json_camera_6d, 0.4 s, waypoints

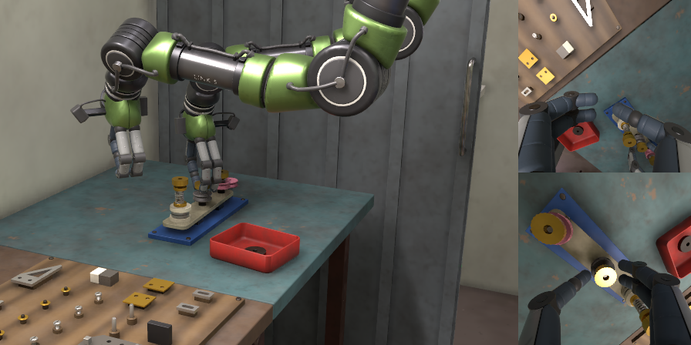R -112 20 1542, 7 99 14, 47 9 -88, 38, tips 0 -28 145, 12 27 147, -12 27 146. L -230 3 1328, -2 95 30, -41 -28 87, 19, tips 0 19 130, 12 -17 130, -12 -17 131. Base. Camera 560, 2 -95 -30
{"right": {"position": [-0.112, 0.020, 1.542], "rotation": [0.883, -0.125, 0.453, 0.465, 0.094, -0.880], "gripper": 0.038, "thumb": [0.000, -0.028, 0.145], "index": [0.012, 0.027, 0.147], "middle": [-0.012, 0.027, 0.146]}, "left": {"position": [-0.230, 0.003, 1.328], "rotation": [-0.912, 0.104, -0.397, -0.410, -0.281, 0.868], "gripper": 0.019, "thumb": [0.000, 0.019, 0.130], "index": [0.012, -0.017, 0.130], "middle": [-0.012, -0.017, 0.131]}, "base": [0.000, 0.000, 0.000]}

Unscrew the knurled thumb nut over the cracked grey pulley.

{"right": {"position": [-0.110, 0.021, 1.542], "rotation": [0.810, 0.191, -0.554, -0.573, 0.062, -0.817], "gripper": 0.038, "thumb": [0.000, -0.028, 0.146], "index": [0.012, 0.027, 0.147], "middle": [-0.012, 0.027, 0.146]}, "left": {"position": [-0.230, 0.004, 1.328], "rotation": [-0.914, 0.103, -0.392, -0.405, -0.283, 0.869], "gripper": 0.019, "thumb": [0.000, 0.019, 0.130], "index": [0.012, -0.017, 0.130], "middle": [-0.012, -0.017, 0.130]}, "base": [0.000, 0.000, -0.001]}
